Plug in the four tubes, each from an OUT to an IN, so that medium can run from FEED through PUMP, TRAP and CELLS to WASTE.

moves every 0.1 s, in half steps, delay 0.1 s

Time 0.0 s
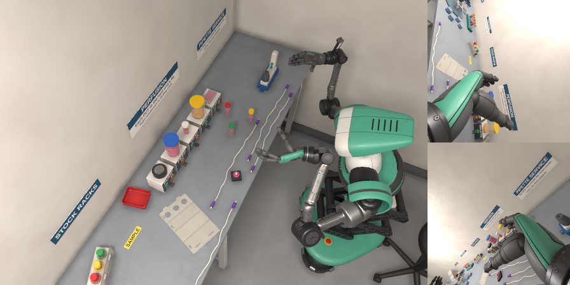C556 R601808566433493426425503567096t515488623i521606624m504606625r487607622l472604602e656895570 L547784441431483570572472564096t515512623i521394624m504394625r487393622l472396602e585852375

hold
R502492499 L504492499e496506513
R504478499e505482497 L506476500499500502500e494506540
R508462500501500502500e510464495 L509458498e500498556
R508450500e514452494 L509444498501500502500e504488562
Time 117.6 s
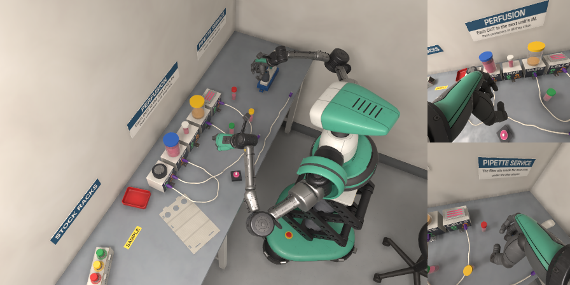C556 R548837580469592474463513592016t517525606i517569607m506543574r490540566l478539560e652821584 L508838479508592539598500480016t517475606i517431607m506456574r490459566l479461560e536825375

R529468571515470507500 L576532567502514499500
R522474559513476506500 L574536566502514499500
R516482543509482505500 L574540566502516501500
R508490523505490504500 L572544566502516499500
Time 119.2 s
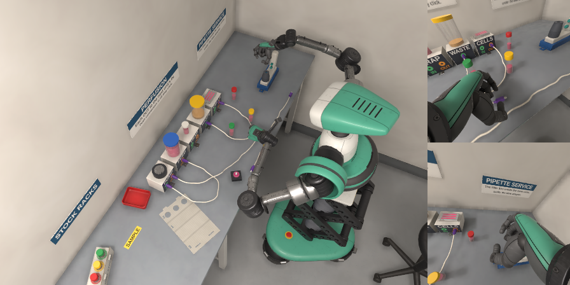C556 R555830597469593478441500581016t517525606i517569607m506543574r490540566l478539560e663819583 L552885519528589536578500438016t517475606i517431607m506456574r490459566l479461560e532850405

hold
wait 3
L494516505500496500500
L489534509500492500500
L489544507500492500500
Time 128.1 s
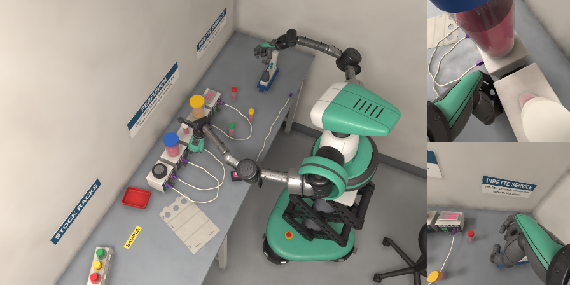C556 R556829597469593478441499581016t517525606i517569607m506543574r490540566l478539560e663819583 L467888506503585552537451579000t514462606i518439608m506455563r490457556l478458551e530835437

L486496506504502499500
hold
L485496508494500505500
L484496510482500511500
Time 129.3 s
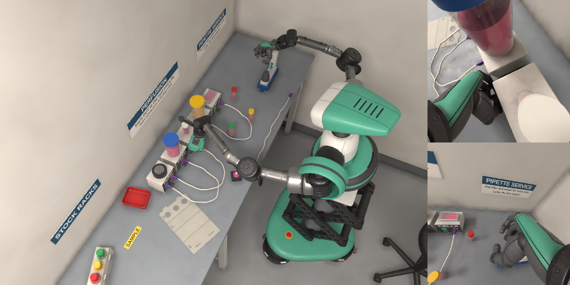C556 R556829597469593478441499581016t517525606i517569607m506543574r490540566l478539560e663819583 L467888507501587549537454580000t513462605i518439609m506455563r490457556l478458551e531835439

L506496493
hold
hold
R501500477500498500500 L503496497t505479484i505525482
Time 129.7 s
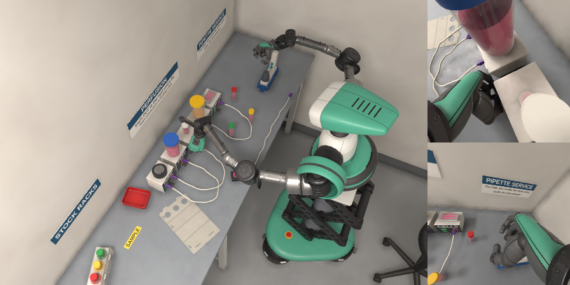C556 R555830598470593478441500581016t517525606i517569607m506543574r490540566l478539560e663819583 L467888506501587550538453580000t515462605i519439609m506455563r490457556l478458551e530836435

R496504451 Lt501492495i501510495
R492508422500496500500e500494500 Lt500501500i500499500
R490510403500494500500 L506494495t500501500
R491512393499494502500 L512482487t500502500i500497500
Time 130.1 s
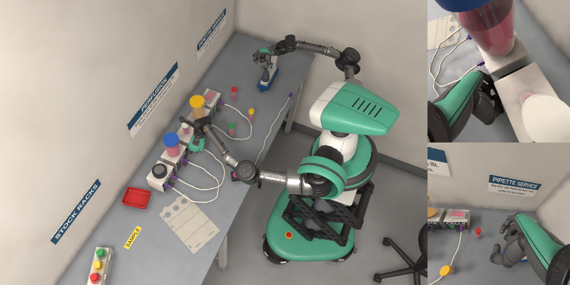C556 R553831586470593477439500579016t517525606i517569607m506543574r490540566l478539560e663819583 L467887506502587550538453580002t515463606i518439609m506455563r490457556l478458551e530836435

R489518392498494501500 L517466478500502500500t500502500i500498500
R488518394498494501500 L521448473499510504500t500507500i499495500m500501502r500501501l500501501
R486518393498492499500 L523438471497520510500t501510500i499493499m500501505r500503503l500500503e483486438
R488518394498492499500 L525432472498528514500t501509501i499496499m500502507r500502506l501501503
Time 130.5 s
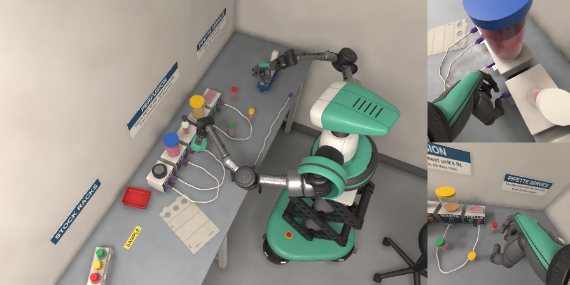C556 R551835564470592475436500577016t517525606i517569607m506543574r490540566l478539560e659820583 L471879502502587549543455578008t515468606i518434609m506455564r490458557l478459552e528836428

R488518394498492501500e448504501 L523430473498534514500t502505500m500501507r500501504l501502506
R488520394499494502500 L520428475498534514500m500500506r500500503
R488524394500494500500 L519426472497534516500r500500502l500500503
R487526396498492499500 L518426468495534515500r500500502l501500502
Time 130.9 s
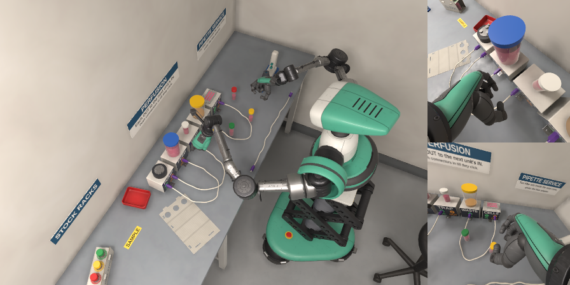C556 R548839542471592473432500574016t517525606i517569607m506543574r490540566l478539560e648821584 L476865496503588547564462566016t517474606i517431608m506457573r490460562l478461558e526832416

R487526396498492501500 L515426465495534515500t500500501m500500501r500500502
R487530396498492501500e423512485 L512426462497534516500r500500502
R489532397499490502500 L511428455497534516500r500500502l500500501e504472439
R489534398499490502500 L507432448497534516500r500500502
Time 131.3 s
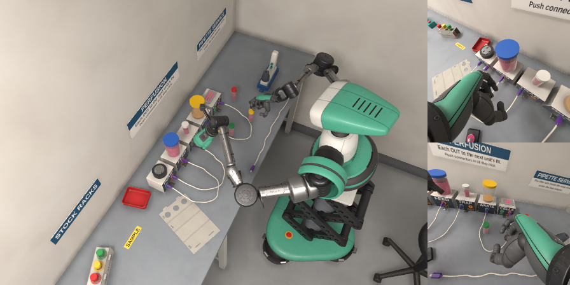C556 R546846520472591471428500570016t517525606i517569607m506543574r490540566l478539560e632824581 L479849488504590544583472549016t517475607i517431608m506456574r490460564l479461559e525827405

R488536400498490501500 L505436443498534514500
R490542403498490501500 L501442435498536514500
R490544403498490501500e428522455 L497448428495534515500
R491550405498490501500e435522453 L491460420495534515500
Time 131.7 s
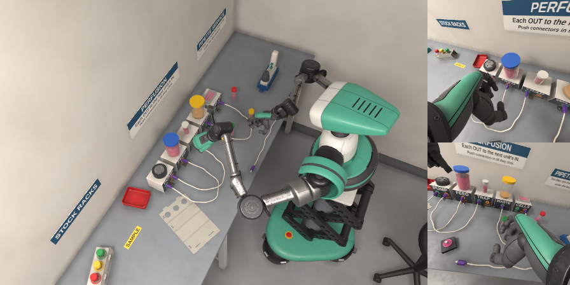C556 R544854499473591468423500564016t517525606i517569607m506543574r490540566l478539560e615829574 L480837476504591541595483527016t517475607i517431608m506456574r490460566l479461560e528823390

R492556410498488501500e445528454 L485468412497534516500
R494566417498486501500e457536456 L481478404498534514500
R496574424497486503500e466538461 L479486402498530514500
R496582436497486503500e480540469 L481494419499524510500
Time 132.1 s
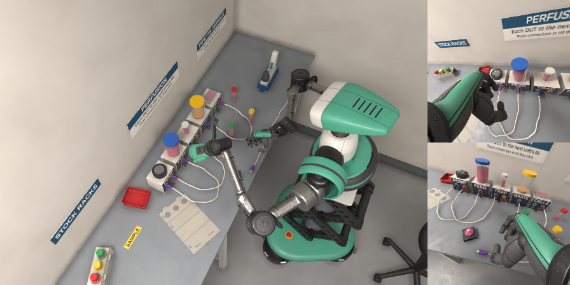C556 R542866481476590464418501557016t517525606i517569607m506543574r490540566l478539560e603834564 L476830457503592538600495504016t517475607i517431608m506456574r490460566l479461560e536821373

R499588449497484503500e494542477 L484500441498518508500
R501576469498488501500 L490500470
R502560488498492501500
R501532498 L500500500
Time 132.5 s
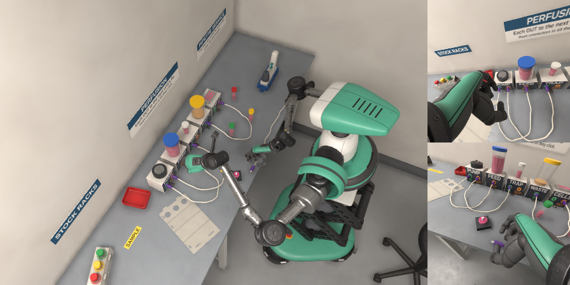C556 R542883471478589461413500549016t517525606i517569607m506543574r490540566l478539560e601842559 L474830446503593537600500493016t517475607i517431608m506456574r490460566l479461560e544820363

R502512501
hold
hold
hold
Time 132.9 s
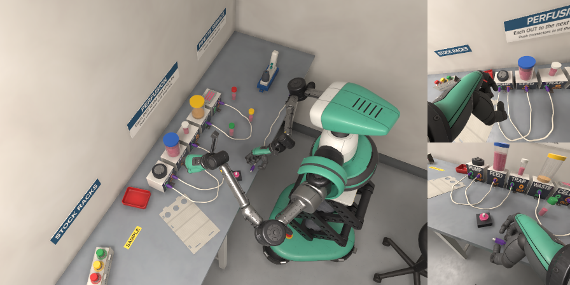C556 R542886471478589460413500548016t517525606i517569607m506543574r490540566l478539560e602845559 L474830446502593537600500494016t517475607i517431608m506456574r490460566l479461560e544820363

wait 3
R493512508
R487528517
R489538516
R493538508t500502500i500498500e508510502
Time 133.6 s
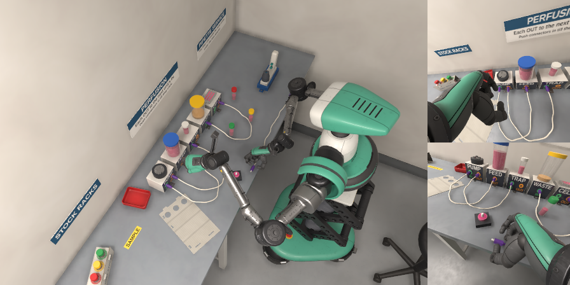C556 R540889473478589460413500549016t517525606i517569607m506543574r490540566l478539560e603846559 L474830446502593537600500494016t517475607i517431608m506456574r490460566l479461560e544820363

R499532504t500508500i501492500e504508499
R499524502i500496500e502506499
R500514500t500508497i501493497m500500498r500500499l500500499
Rt500497500i500498500m499500500r500500501l501500500
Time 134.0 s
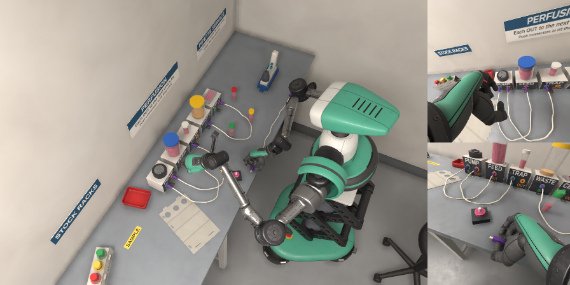C556 R540895474478589460413500549008t517531606i518564608m507543574r490540566l478539560e605847560 L474830446502593537600500494016t517475607i517431608m506456574r490460566l479461560e544820363

Rt500499501i500496501
Rt501500500i500497500r500500501
Rt502516492i503484491m500500498r500500497l500500498
Rt504527482i506475481m501500497
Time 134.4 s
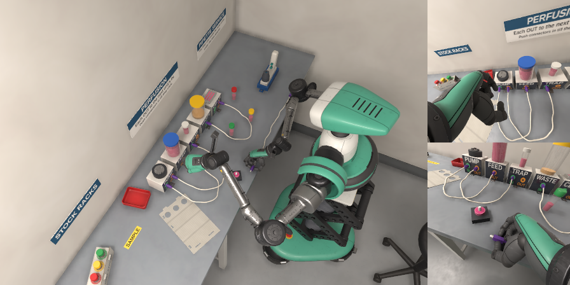C556 R539896474478589460413500549005t518532606i518560608m506543574r490540566l479539560e605848560 L474830446502593537600500494016t517475607i517431608m506456574r490460566l479461560e544820363

Rt504529481i506474480m501500497r500500497l501500497
Rt504528481i504475481m500500497r500500497l501501497
Rt505527480i505477484m500500497r500500497
Rt504525481i504481487m500500497r500500497l500500498
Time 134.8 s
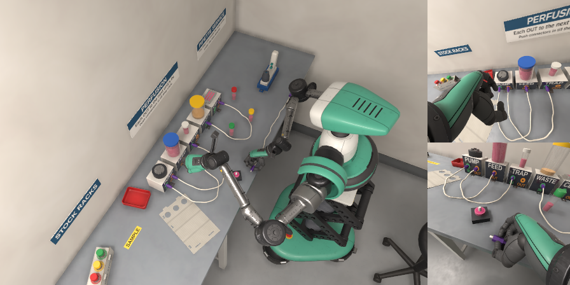C556 R539896474478589460413500549003t517533608i519557606m507543570r490540563l479539556e605848560 L474830446502593537600500494016t517475607i517431608m506456574r490460566l479461560e544820363

Rt503522484i503483490m500500497r500500497l500500498
R500498500t503519487i503486493m500500497l500500498
R500480500t502517488i502488494m500500497r500501497l500501498
R499458502498502499500t502515490i502489495m500500497l500501498
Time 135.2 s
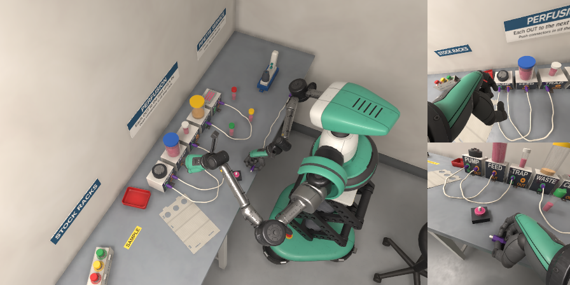C556 R539896474478589460413500549002t518533608i519558606m506543567r490540559l479540554e605848560 L474830446502593537600500494016t517475607i517431608m506456574r490460566l479461560e544820363

R498444506497512497500t501513491i502490495m500501498
R495442509493524494500t501510493i501491495m500501498r499501499l500501499e483484493
R495444509490532491500t501509494i500492495m500501499l500501499e479486487
R494450513490534491500t501509495i501492496m500501499r500501499
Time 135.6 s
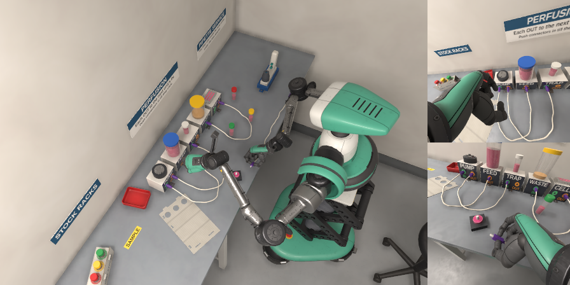C556 R539886475477589460417503556002t518534606i519558608m506544563r490541557l478541552e603845559 L474830446502593537600500494016t517475607i517431608m506456574r490460566l479461560e544820363

R493454517490536491500r500501499
R490456518491536489500
R490458520491536489500
R489462524490536491500
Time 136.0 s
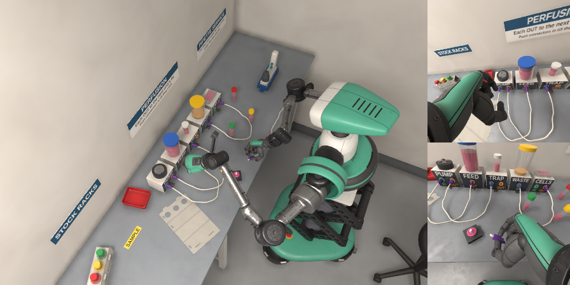C556 R537876478473587460434514574003t518534606i518558608m506545563r490542556l478542551e599844556 L474830446502593537600500494016t517475607i517431608m506456574r490460566l479461560e544820363

R488464528490536491500e488490490
R485464529489534488500e488488490
R484466533489534488500e488488492
R483470535490536491500e489482497
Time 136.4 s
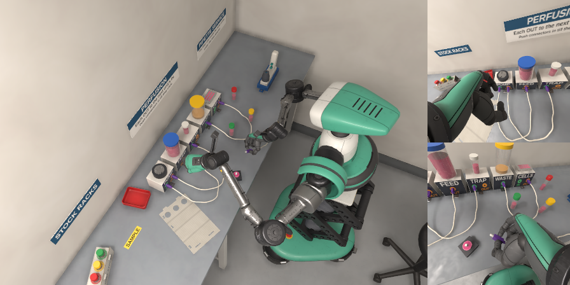C556 R535868483469586460456524587003t518534606i518558608m506545563r490542556l478542551e597842554 L474830446502593537600500494016t517475607i517431608m506456574r490460566l479461560e544820363

R481472536490536491500e489468503
R480474538490534491500e492460506
R478476544491534489500e493460508
R478478546491536489500e495458509
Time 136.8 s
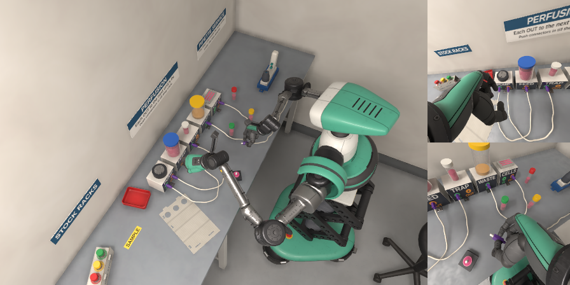C556 R531862491465586462481533592003t518534606i518558608m506545563r490542556l478542551e595837554 L474830446502593537600500494016t517475607i517431608m506456574r490460566l479461560e544820363

R475480549491536489500e497454510
R474482551490536491500e500448513
R473484555490536491500e502446513
R474486557490536491500e503458509
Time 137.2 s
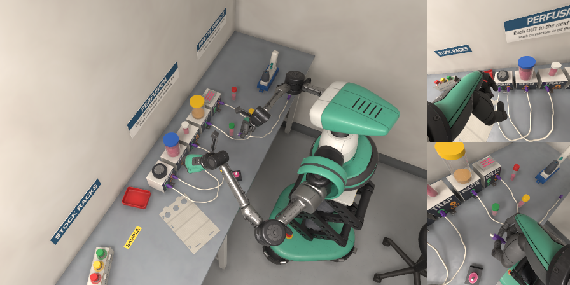C556 R525858501462586465508540591003t518534606i518558608m506545563r490542556l478542551e594827556 L474830446502593537600500494016t517475607i517431608m506456574r490460566l479461560e544820363

R472486558489534488500e503462505
R470490558488534490500e501470502
R474492551492528491500t500508496i502491495r500501500
R482496538495520494500
